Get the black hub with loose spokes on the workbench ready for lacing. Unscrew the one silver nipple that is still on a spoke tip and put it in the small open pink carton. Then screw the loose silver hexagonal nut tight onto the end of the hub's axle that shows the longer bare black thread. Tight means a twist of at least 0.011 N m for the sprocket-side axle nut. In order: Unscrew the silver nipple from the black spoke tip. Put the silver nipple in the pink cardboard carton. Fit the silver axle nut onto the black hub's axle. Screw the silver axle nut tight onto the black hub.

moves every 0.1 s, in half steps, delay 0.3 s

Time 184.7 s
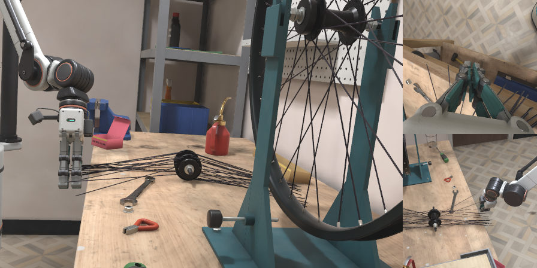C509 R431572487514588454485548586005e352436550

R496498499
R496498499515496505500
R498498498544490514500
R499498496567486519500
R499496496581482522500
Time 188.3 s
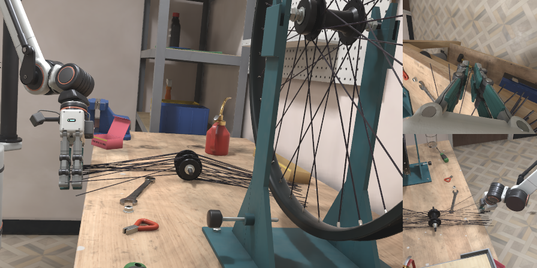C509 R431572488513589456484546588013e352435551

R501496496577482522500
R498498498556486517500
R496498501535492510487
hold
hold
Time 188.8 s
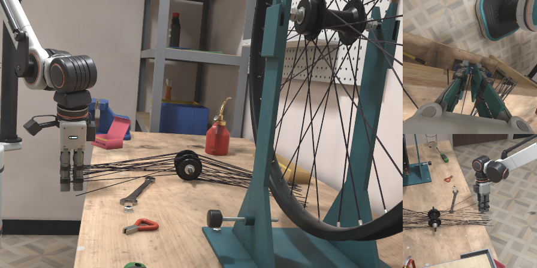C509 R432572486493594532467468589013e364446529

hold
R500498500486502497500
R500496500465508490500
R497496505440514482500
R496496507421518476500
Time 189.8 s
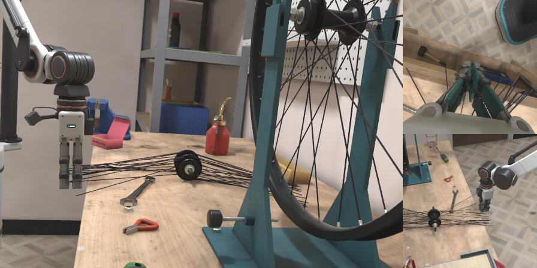C509 R431572487504600499473502596005e354437544

R498496500483504494507
hold
hold
hold
R498498500
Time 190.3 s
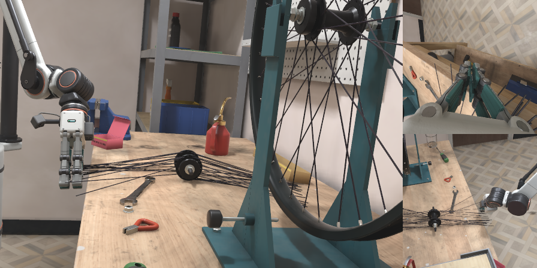C509 R432572487516581443490559580005e355436552

R498498500515496505500
R498500500544490514500
R498498498567486519500
R501496494581482522500
R501496494587480524500
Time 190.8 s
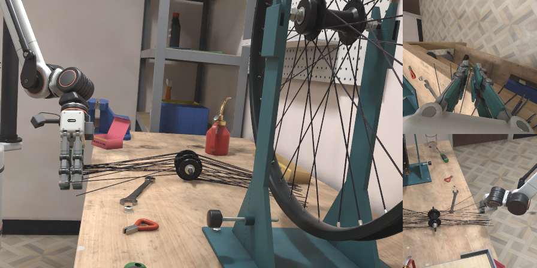C509 R432572488515583447488555582013e354436551

R501498496589480524500
R501498496577482522500
R498496498556486517500
R496496501535492510487
R498498502
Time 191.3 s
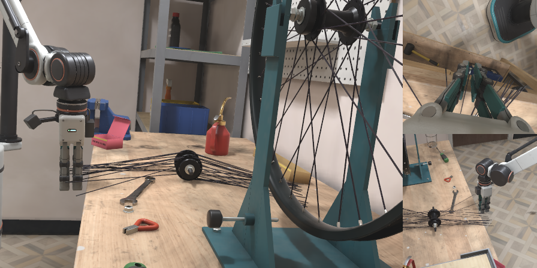C509 R432572487498598519469481593013e360442535

hold
hold
hold
hold
R498496502488502497500
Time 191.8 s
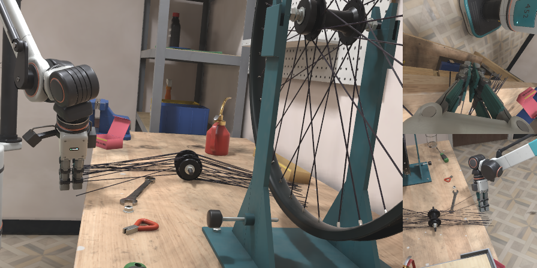C509 R432572486488588546465453581005e368451523

R498496502465508490500
R497496505440514482500
R497496505421518476500
R497498505410520473500
R497498505408520473500
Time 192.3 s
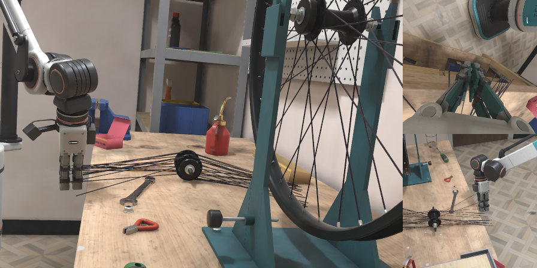C509 R432572486494595530467470590005e365447528

R499496504419516476500
R500496502439512480500
R500498502462508487510
R498498502483502494507
hold
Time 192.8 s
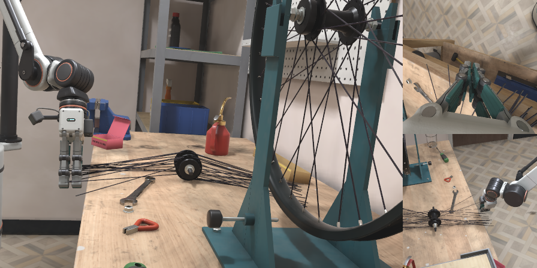C509 R431572487513590458484543589005e352435550

R496496499
R498498500515498505500
R498498498544492514500
R499498496567486519500
R499496496581482522500
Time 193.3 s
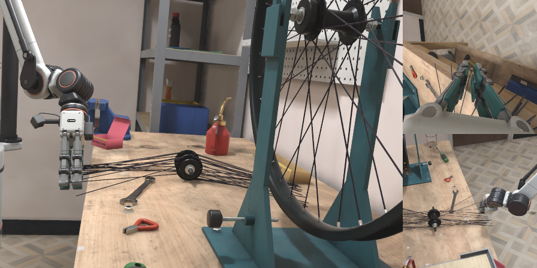C509 R432572488516581444489558581013e355436552

R501496496589480524500
R501498496589480524500
R501498496577482522500
R498496498556486517500
R498496502535492510500
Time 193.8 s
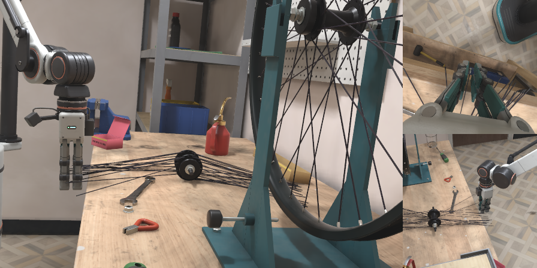C509 R432572487503600503472498596013e356439540

R498498502
hold
hold
hold
R500498500500500500487
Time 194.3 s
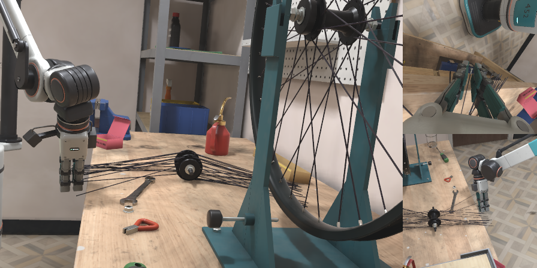C509 R432572486488588546465453581013e368451523

hold
R498496502
hold
R498498502488502497500
R498496502465506490500
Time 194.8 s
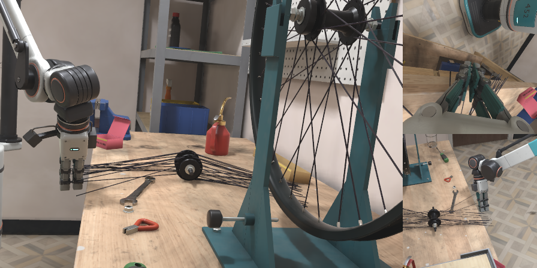C509 R432572486488588546466453581005e368451523

R495494503440512482500
R495496505421518476500
R497498505412520474500
R497498503410520473500
R497496503420516474500
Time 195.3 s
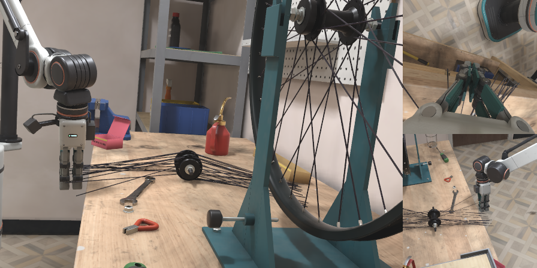C509 R432572487498599516469485594005e361443533

R499496504437512480500
R500496502460508487510
R500496500483504494507
hold
hold
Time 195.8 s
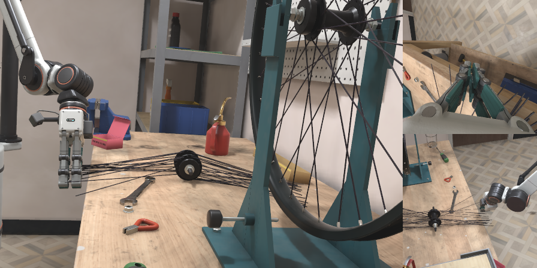C509 R431572487515585449487552584005e353436551

R498498500517496506500
R500498500544490514500
R500498498567486519500
R501498496581482522500
R501496494587480524500
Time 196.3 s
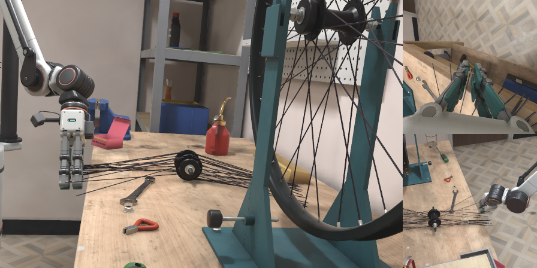C509 R432572488515583447488555583013e354436551

R501496494589480524500
R499496496577482522500
R498498498558486517500
R498498502535492510487
hold
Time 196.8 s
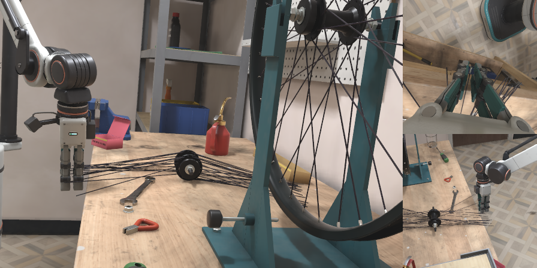C509 R432572487495596527467473591013e361442534

hold
hold
hold
hold
R498498500
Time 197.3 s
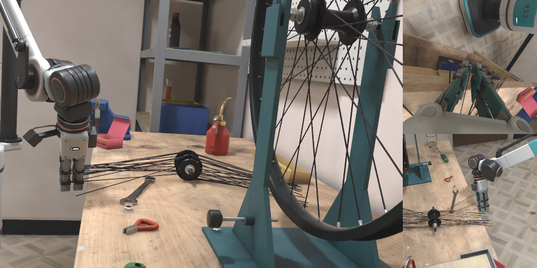C509 R432571487488588546465453581013e368451523

hold
R498498502488502497500
R498496502465508490500
R497496505440514482500
R496496507421518476500
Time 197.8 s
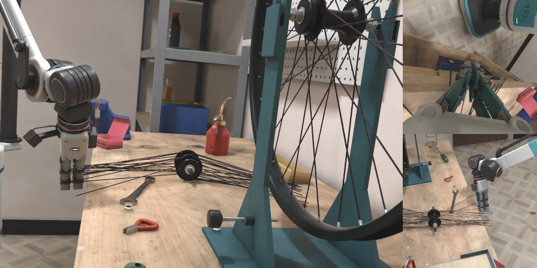C509 R432572486488588545465454582005e369451523

R497496505412518474500
R497498503408520473500
R497498503417518475500
R497496503437512480500
R500496502462506487510
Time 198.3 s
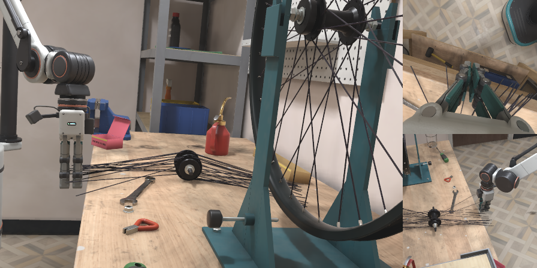C509 R432572487506599490474511596005e354437544

R498496502485502495507
hold
hold
R498498500
hold
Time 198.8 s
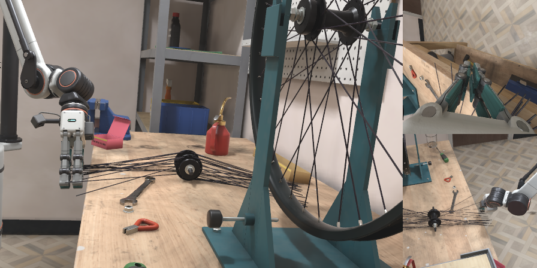C509 R432571488517581443489559580012e355436552

R498498500516498504500
R498498498542492514500
R499498496567486521500
R501498496583482523500
R501496496589480524500
R501496496589480524500
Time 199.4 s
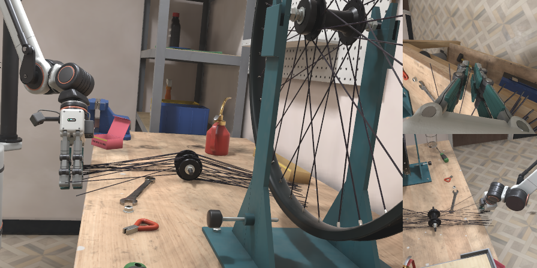C509 R432572488514589456484545588013e352435551

R499498496577482522500
R498498498556486517500
R498498502533492509487
R498496502
R498496502504500501500
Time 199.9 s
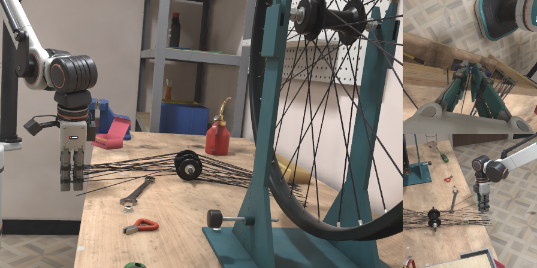C509 R432572486493594533466467588013e364446529

R498498502
hold
hold
R500498500486502497500
R498498502463508490500
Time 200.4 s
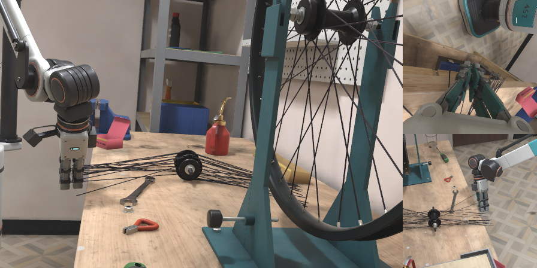C509 R432571487488588547465452581005e369451523

R497496505440514482500
R497496505421518476500
R497498505410520473500
R497498505408520473500
R497498503419516476500
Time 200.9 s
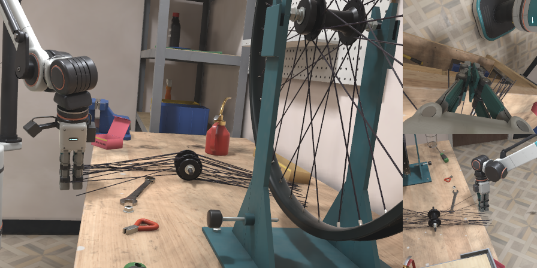C509 R432571486496597524468476592005e362443533

R497498503439512480500
R500496502462508487510
R500496502485502495507
hold
hold
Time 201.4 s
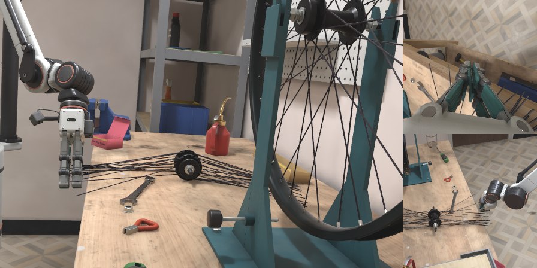C509 R431572487515585449487553584005e354436551

R496498499516498504500
R498498498542492514500
R499498496567486521500
R499498496581482522500
R501496496587480524500
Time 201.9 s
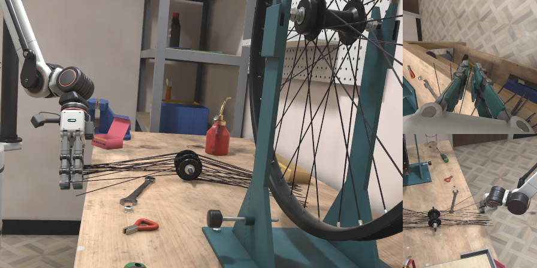C509 R432572488516582445488557581013e354436551

R501496496589478524500
R501498496577482522500
R498498498556488517500
R496496501535492510500
hold
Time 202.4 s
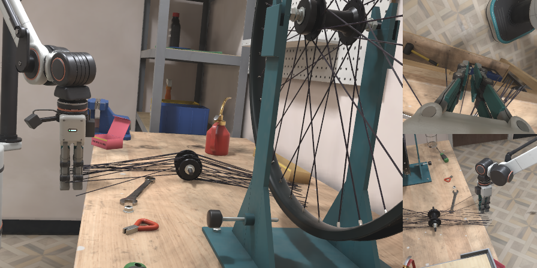C509 R432571487500599511470489595013e361442534

hold
hold
R500500500
hold
hold
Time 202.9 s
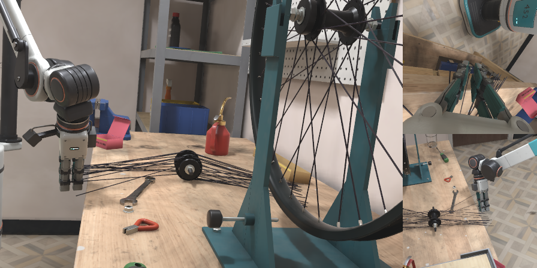C509 R432571486488588546465453581013e368451523

hold
hold
R498498502502500500487
hold
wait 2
R498498500486504497500
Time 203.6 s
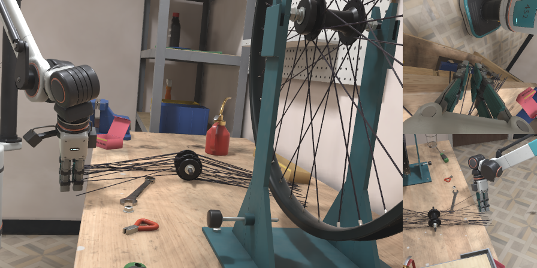C509 R432572487488588546465452581012e369451523

R498496502463508490500
R497496505440514482500
R497496505421518476500
R497496505412518474500
R497498505410520473500
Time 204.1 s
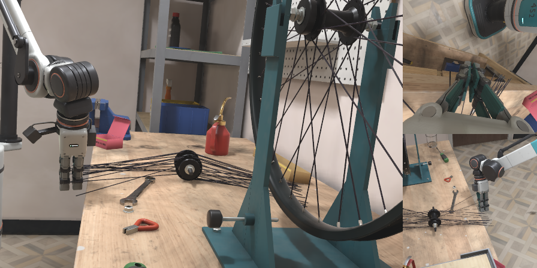C509 R432572486492593536466464587005e365447528

R497498503419518476500
R497496503437512480500
R498496502460508487510
R498498500485504495507
R498498500498500500500
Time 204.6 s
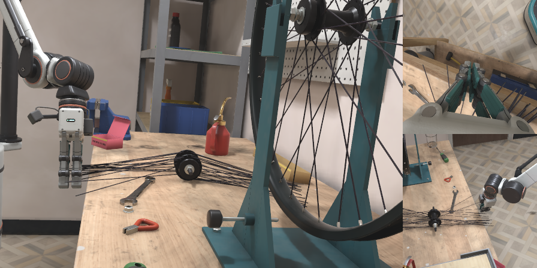C509 R431572487512593466482536591005e352435550

hold
R498498500515496505500
R498498500542490514500
R498498498567486519500
R499496496583482523500
